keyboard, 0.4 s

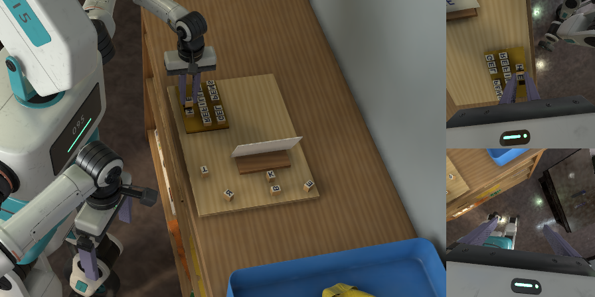R -142 1197 705, 0 100 0, -37 0 -93, 128. L 0 1436 1316, 0 100 0, -97 0 -23, 21. Base. Camera 1507, 5 78 62, 100 -7 0

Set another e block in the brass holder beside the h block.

L> f8 x21
